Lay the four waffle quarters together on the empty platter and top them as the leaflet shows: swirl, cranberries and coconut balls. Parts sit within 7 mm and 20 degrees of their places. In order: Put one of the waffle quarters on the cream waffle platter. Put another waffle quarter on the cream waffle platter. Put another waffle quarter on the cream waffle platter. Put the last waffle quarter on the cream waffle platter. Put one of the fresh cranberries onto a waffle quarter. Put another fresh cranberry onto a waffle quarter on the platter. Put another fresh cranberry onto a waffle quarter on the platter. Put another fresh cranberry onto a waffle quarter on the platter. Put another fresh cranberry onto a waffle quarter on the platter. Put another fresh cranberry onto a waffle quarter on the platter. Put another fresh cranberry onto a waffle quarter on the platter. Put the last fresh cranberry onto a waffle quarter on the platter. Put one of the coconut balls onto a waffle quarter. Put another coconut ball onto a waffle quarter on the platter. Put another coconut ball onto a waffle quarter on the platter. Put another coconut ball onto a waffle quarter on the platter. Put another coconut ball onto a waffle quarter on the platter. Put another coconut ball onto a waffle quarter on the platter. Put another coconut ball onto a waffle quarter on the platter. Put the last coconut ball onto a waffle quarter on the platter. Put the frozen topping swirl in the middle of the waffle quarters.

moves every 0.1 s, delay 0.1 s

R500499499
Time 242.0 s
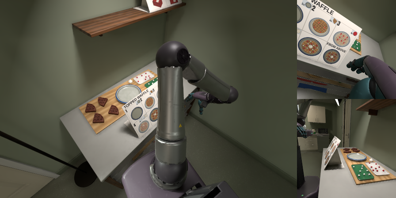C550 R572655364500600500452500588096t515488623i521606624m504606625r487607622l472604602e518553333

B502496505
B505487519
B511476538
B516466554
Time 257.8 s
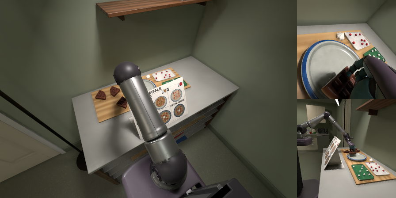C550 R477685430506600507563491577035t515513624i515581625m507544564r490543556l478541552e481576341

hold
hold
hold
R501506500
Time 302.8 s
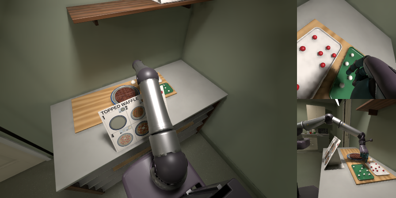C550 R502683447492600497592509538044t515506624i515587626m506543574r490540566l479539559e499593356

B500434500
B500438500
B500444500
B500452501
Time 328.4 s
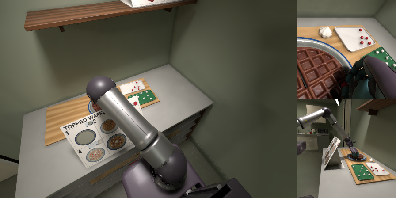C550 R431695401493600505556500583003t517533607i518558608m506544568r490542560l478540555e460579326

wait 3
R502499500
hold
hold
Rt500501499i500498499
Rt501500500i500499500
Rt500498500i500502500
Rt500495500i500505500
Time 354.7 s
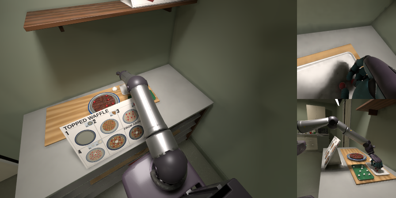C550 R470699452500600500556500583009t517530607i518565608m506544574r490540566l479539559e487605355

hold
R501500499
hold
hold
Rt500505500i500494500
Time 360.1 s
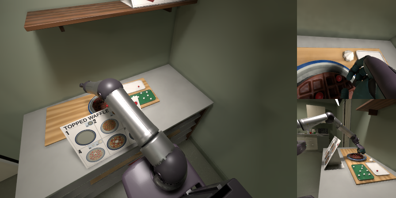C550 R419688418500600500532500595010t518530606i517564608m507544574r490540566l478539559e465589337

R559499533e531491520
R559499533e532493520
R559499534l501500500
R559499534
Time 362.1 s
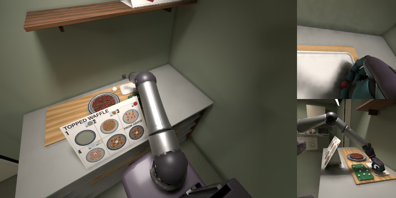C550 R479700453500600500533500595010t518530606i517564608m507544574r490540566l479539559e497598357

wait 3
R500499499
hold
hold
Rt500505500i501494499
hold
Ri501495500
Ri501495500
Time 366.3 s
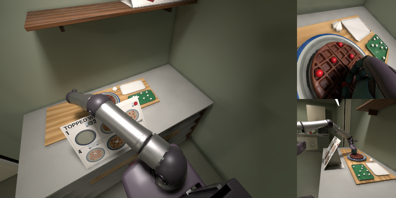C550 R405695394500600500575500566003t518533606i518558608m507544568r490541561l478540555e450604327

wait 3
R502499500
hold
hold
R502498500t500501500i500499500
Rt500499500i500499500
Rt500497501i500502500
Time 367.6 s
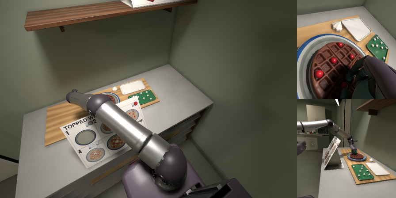C550 R405695394500600500575500566009t517530607i518564608m507544570r490541562l478540556e450603327

Rm499500503r500499503l501499503
R502497499m499500502r500500502
R502491499r500500502l500500502
R506486500500501500500m500500501
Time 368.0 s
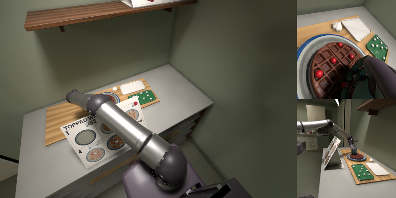C550 R405694394500600500575500566009t518530606i517564608m506543573r490540565l479539559e450603327

R513482501500502500500
R527483503500504500500m500500501
R542486505500507500500
R555490506500510500500e522465510
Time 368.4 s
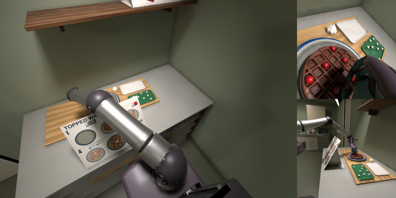C550 R412689395500600500578500563009t518530606i517565608m506543574r490540566l478539559e453594327

R562494506500512500500
R565497506499513500500
R566499506499514500500
R566499507500514500500
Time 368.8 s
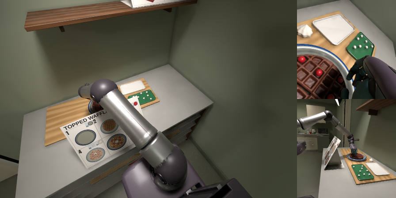C550 R432688397500600500586500552009t518530606i517565608m506543574r490540566l478539559e461584330

R567499507500515500500
R567499507500515500500
R567499507500514500500e526485512
R565500507500514500500
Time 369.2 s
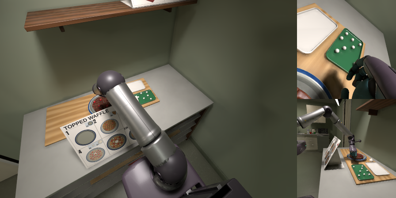C550 R454688400500600500593500536009t518530606i517565608m506543574r490540566l478539559e469577333

R562503506500513500500
R555507505500512500500
R546512504500510500500
R535517504500507500500
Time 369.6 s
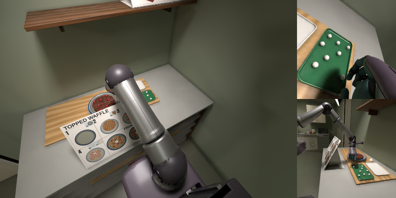C550 R472690401499600500597500523009t518530606i517565608m506543574r490540566l478539559e475575337

R524522502
R514523501500502500500
R507522500
R502517500
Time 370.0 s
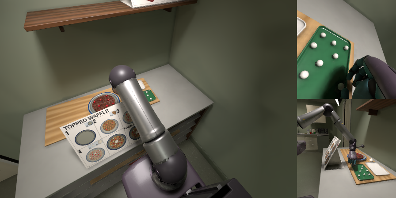C550 R478697402500600500598500519009t518530606i517565608m506543574r490540566l478539559e476579340

R501511499
hold
hold
hold
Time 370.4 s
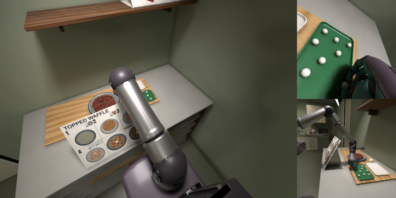C550 R478700402500600500598500519009t518530606i517565608m506543574r490540566l478539559e475581341

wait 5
Rt500505500i501495500
hold
Ri501495500
Ri500495499
Rt500497500i500499499
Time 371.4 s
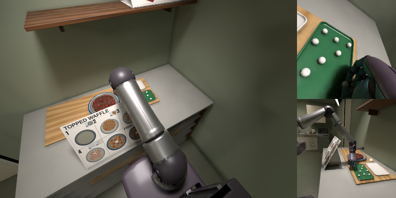C550 R478700402500600500598500519003t517534606i518560608m506543574r490540566l478539559e475581341

Rt500500499i500497498m500500498r500500499l501501499
R500497500m500500497r500500497l501500497
R500492499t500502499i500497499m500500497
R498484499t500502499i500497499m500500497r500500497l500500497
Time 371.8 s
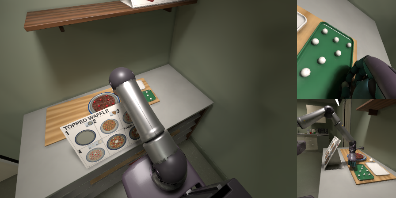C550 R478700402500600500598500519003t517533606i518559607m506543572r490540564l479539558e475581340

R495476498500499500500m500500497r500500497e505486495
R487472497500497500500i501496499m500500497l500501498
R477474494500495500500m500500497r500501498
R465479492500493500500
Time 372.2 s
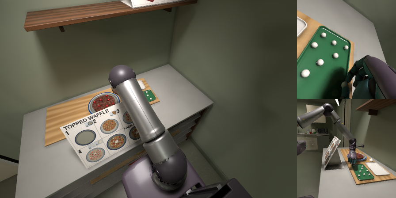C550 R475693401500600500598500521003t517533606i518558608m506543568r490540561l479540555e476576338

R452486489500490500500
R443491487500488500500t500502499m500501499r500501499l500501499
R437496485500487500500
R434498485500486500500e476513488
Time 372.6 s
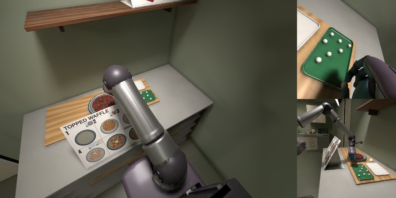C550 R459688398500600500595500532003t517533606i519558608m506544566r490541560l478540554e469576333

R432500484500486500500e475517489
R431500484500486500500e476519489
R431499484500486500500
R432499484500485500500
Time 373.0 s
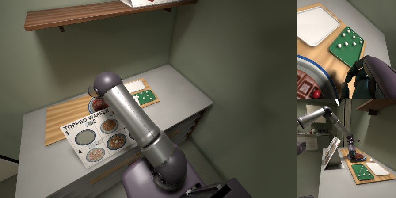C550 R437688393500600500588500547003t517533607i519558608m506544566r490541559l478541554e461581329

R432500485500485501500
R435502485500486501500
R440504486500488501500
R452508489500491500500
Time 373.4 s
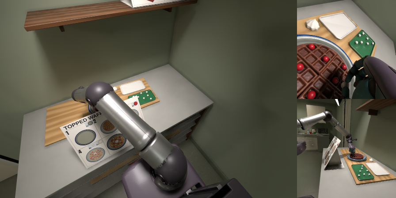C550 R414688389500600500580500560003t517533607i519558608m506544566r490541559l478541554e453590325

R465512492
R479515495
R490515497500499501500
R497511498
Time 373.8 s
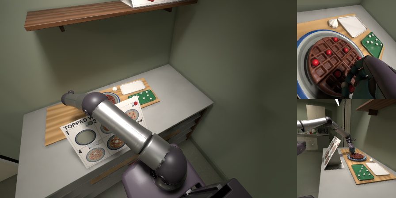C550 R402692386501600500576500565003t517533607i519558608m506544566r490541559l478541554e449600323

hold
R501502500
hold
hold
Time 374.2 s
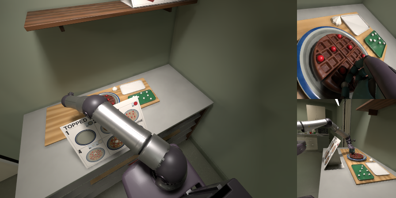C550 R402695386500600499575500566003t517533607i519558608m506544566r490541559l478541554e448601323

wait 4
R502498500
hold
hold
hold
R502499499
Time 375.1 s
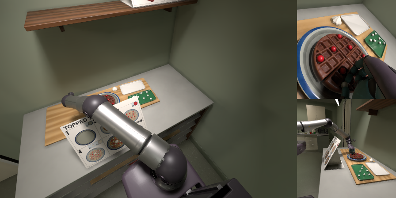C550 R402695386500600499575500566003t517533607i519558608m506544566r490541559l478541554e448601323

hold
Rt501502499i500497498
Rt500501500i500499500
R501499500t500499500i500501500
Rt500496500i500504500
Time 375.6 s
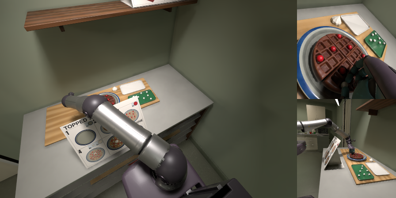C550 R402695386500600500575500566003t518533607i519558608m506544566r490541559l478541554e448600323

Rt500495500i500505500
Rt500498500i499505500m500499503r500500502l500499502
Rm500499505r500500503l500499504
Rm500500506r500500504
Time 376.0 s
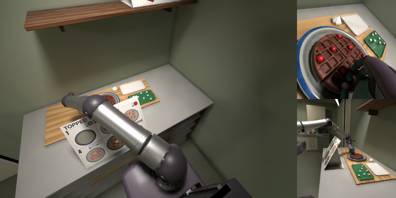C550 R402695386500600500575500566009t518530607i518564608m506543569r490541561l478540555e448601323

R501498499m500500505l501499503
R501494499m500500502r500500502l501499502
R503488500m500500502r500500502l500500501
R510483504l500500501
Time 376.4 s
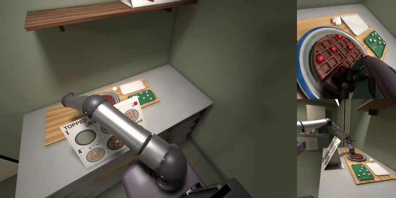C550 R402693386500600500575500566009t518530607i518564608m506543573r490541564l479539559e449600323

R520481510r500499501e512478507
R536484519r500499501e519472512
R549488526e524470516
R559494531e526472517
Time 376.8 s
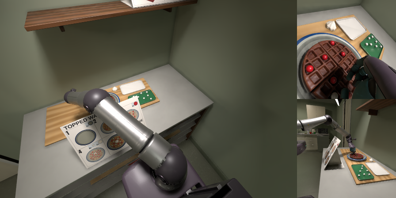C550 R411688391500600500575500566009t518530607i518564608m506543574r490540566l478539559e454591326

R563497533e527476518
R564498534e527480518
R564498535e528483518
R564499535e528486518
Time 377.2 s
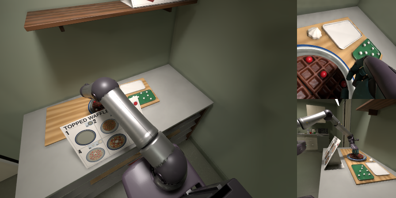C550 R431688402500600499575501566009t518530607i518564608m506543574r490540566l478539559e463583332

R564499535e528488518
R565499535501500500500e528490518
R565499534e528493518
R564499534e529496518
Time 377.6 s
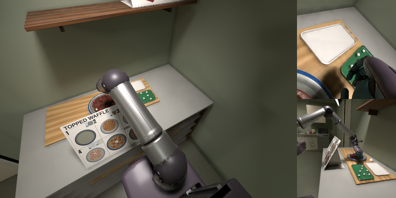C550 R452688414500600500575500566009t518530607i518564608m506543574r490540566l478539559e472579337

R564499534e529498518
R563501534e529501519
R560503532e528504519
R552509528
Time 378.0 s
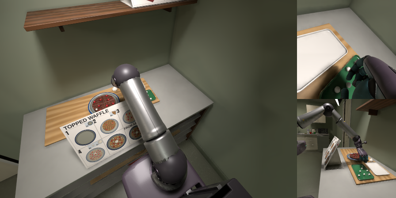C550 R473688425500600500575500566009t518530607i518564608m506543574r490540566l478539559e482579343

R543514522
R531520515
R520523510
R510524505
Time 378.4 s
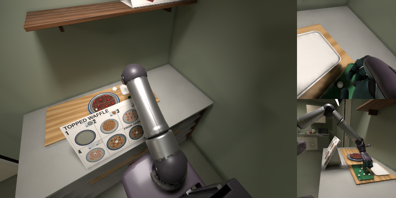C550 R484694431500600500575500566009t518530607i518564608m506543574r490540566l478539559e487583348

R504521502
R501514500
hold
hold
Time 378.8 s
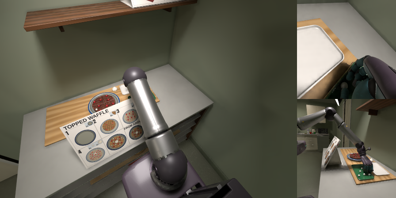C550 R485700432500600500575500566009t518530607i518564608m506543574r490540566l478539559e486587350

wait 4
R500500498
hold
hold
hold
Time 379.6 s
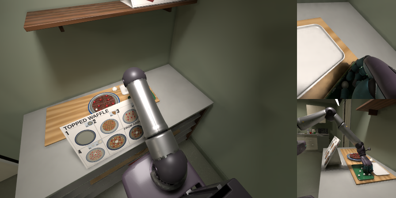C550 R485700432500600500575500566009t518530607i518564608m506543574r490540566l478539559e486587350

hold
Rt500505500i501494500
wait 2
Rt500501500i500497500
Rt500499498i500497498m500500499
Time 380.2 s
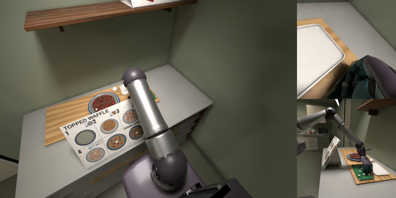C550 R485700432500600500575500566003t518534607i518560609m506544574r490540566l478539559e486587350

Rt500500498m500500497r500500497l501500498
R501497500t500502498i500496498
R501492500m500500497l501500497
R499484499m500500497r500500497
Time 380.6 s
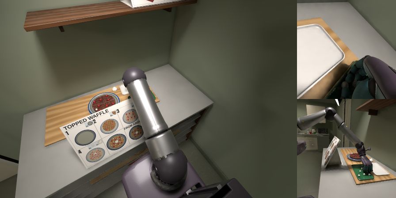C550 R485700432500600500575500566003t518533606i518558608m506544571r490540563l479539557e486587349

R495476498m500500497l500500498
R487472496m500500497r500501497l500501498
R477473494i501496498
R465479491e490493491
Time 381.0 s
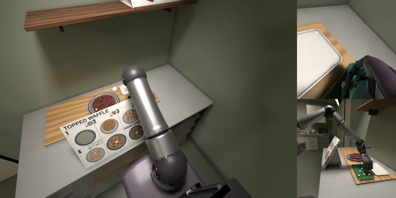C550 R483692431500600500575500566003t518533606i518559608m506544568r490541560l479540555e485582347

R453486488e484501493
R444491486
R438496485
R435498484
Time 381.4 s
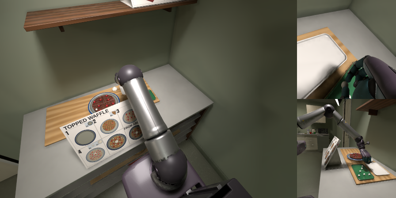C550 R467688428500600500575500566003t518533606i519558608m506544567r491541560l479540554e479583344

R433499484
R433500483
R433500484
R436502484
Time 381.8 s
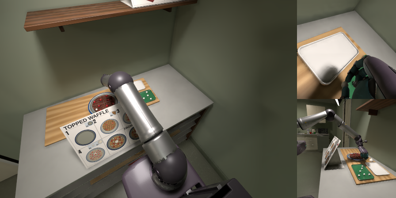C550 R445688423500600500575500566003t518533606i519558608m506544567r491541560l479540554e469590341

R442504485
R453508488
R467512491
R480515495
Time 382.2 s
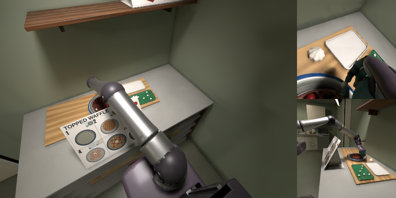C550 R426690419500600500576500566003t518533606i519558608m506544567r491541560l479540554e461602338

R491515497
R497512499
hold
hold
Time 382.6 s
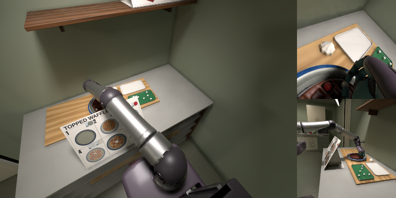C550 R422694418500600500575500566003t518533606i519558608m506544567r491541560l479540554e459608338

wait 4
R502499500
hold
hold
Rt500501499i500498499
Rt500499500i500499500
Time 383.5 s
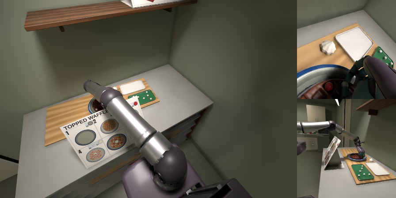C550 R422695418500600500575500566003t518533606i518558608m506544567r491541560l479540554e459608338

Rt500497501i500502500
Rt500495501i500505500
Rt500497500i499506500m500500501r500500501l500500501
Rm500500504r500500502l500500502
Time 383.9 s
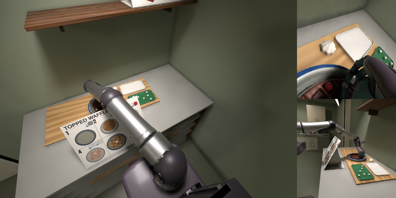C550 R422695418500600500575500566009t517529607i518563608m506544567r491541560l479540554e459608338

Rm500500505r500498503l500499504
Rt500501500m500500505r500498503
R502496499r500499503
R502491499m500500502l500500502
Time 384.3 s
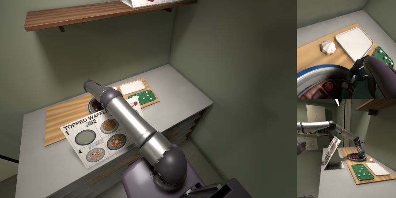C550 R422695418500600500575500566009t518530607i517565608m506543573r491539564l479539558e459608338

R507485499
R516481499500501500500m500500501r499501501e509476503
R532481499500503500500r499501501
R549486499500507500500
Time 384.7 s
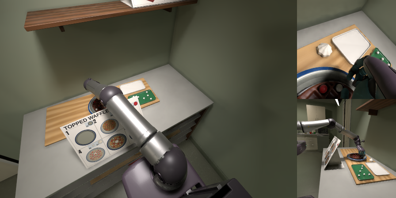C550 R427690418500600500576500565009t518530607i517565608m506543574r490540565l478539560e462600338

R562491498500510500500r500500501
R570495498500513500500
R573497498499514500500
R574499498499514500500
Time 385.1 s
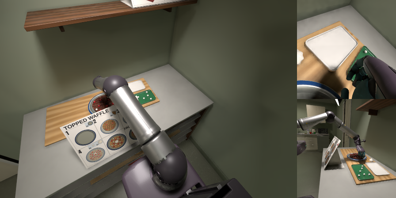C550 R447688418500600500584500555009t518530607i517565608m506543574r490540566l478539560e469587340

R574499497500514500500e528478509
R574499497500514500500
R573499497500514500500
R573499498500514500500
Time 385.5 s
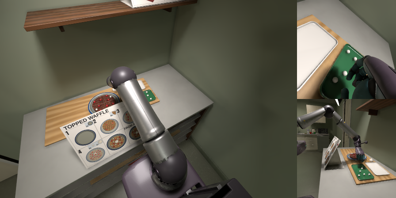C550 R471688417500600500591500541009t518530607i517565608m506543574r490540566l478539560e479579342

R572500498500514500500
R571502498500513500500
R564506498500512500500
R555511498499510499500
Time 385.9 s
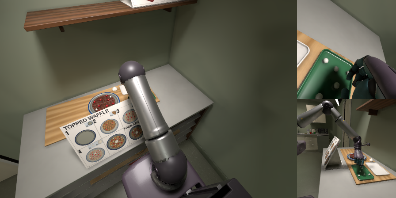C550 R494688416499600500596500526009t518530607i517565608m506543574r490540566l478539560e487576344

R542517498499507499500e515509512
R528522498500505500500
R517525498
R508524499
